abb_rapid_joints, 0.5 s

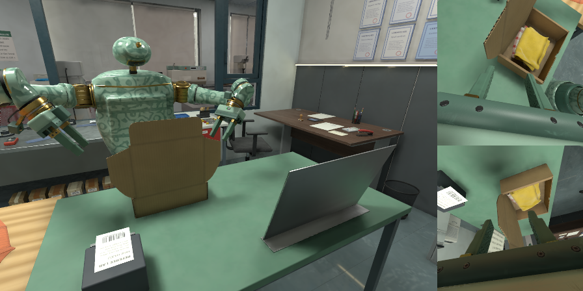R joints 111 48 -94 77 -82 91 -81, 575 -219 256, 7 57 -82, -99 13 0, 61. L joints 82 55 -59 93 131 -90 -8, 558 229 224, 22 -61 -77, -93 -36 2, 54. Torso joints 308. Base. Camera 1273 -130 475, -84 42 -34, 45 90 1
T_ROB_R: MoveAbsJ [111.3,47.8,-94.0,77.5,-81.8,91.1,-81.3], vmax, fine, tool0;
T_ROB_R: g_MoveTo 61.1;
T_ROB_L: MoveAbsJ [82.4,54.9,-58.5,92.5,131.4,-90.3,-7.5], vmax, fine, tool0;
T_ROB_L: g_MoveTo 54.3;
Set_torso [307.6];
Set_base [0.0,0.0,0.0];

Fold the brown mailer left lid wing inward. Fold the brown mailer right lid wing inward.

T_ROB_R: MoveAbsJ [112.1,33.0,-95.6,53.8,-81.0,102.6,-99.8], vmax, fine, tool0;
T_ROB_L: MoveAbsJ [94.3,34.5,-59.9,48.8,149.7,-120.6,-29.0], vmax, fine, tool0;
T_ROB_L: g_MoveTo 60.3;
